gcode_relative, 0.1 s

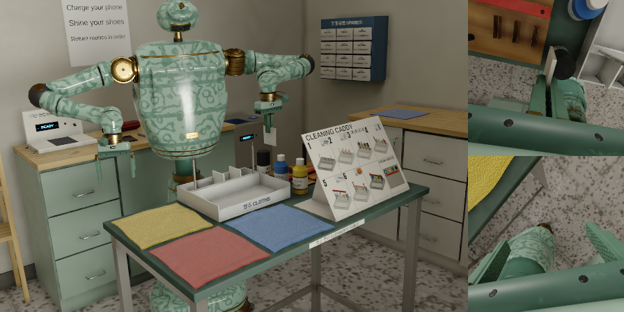R 272 -332 114, 16 -4 -99, -29 -96 0, 110. L 278 290 208, 1 1 -100, 27 -96 -1, 4. Base. Camera 1879 -486 610, -90 35 -27, 37 93 -5

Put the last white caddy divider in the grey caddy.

T2 G91 G1 X2.5 Y-9.3 Z0.2 A0.0 B0.0 C-0.3 S0.1
